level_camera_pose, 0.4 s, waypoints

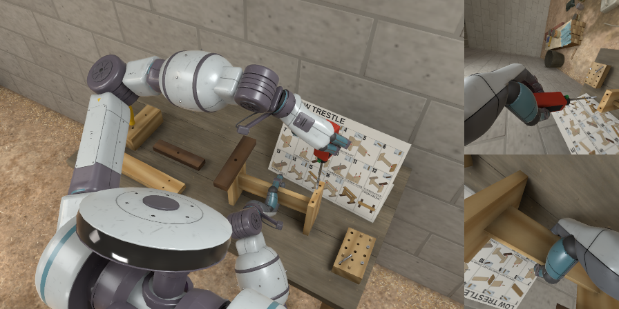R 113 1123 807, 44 -16 88, 7 99 15, 25, tips 22 28 150, 31 81 151, 7 66 151. L 204 758 679, 49 73 48, -69 -1 72, 35, tips 22 -29 153, 29 -85 154, 6 -84 154. Base. Camera 1222, -3 77 64, 100 4 0
R528781452544484588507599515025t500500500i500500500m500500500 L551690420549573548431499572035t500500500i500500500m500500500 B500500500

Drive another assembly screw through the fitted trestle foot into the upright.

R528781452544484588507599514010t503543486i499485496m500492497 L531687432549573548431499572020t505450479i500533488m500517493
